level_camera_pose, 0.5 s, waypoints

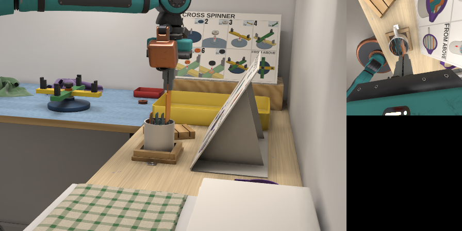R -6 225 1233, 0 100 0, 98 0 -20, 1. Camera 422, 1 24 97, 100 -3 0
R499556558500600500598500480001

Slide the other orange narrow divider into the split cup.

R499559558499600500598500479000
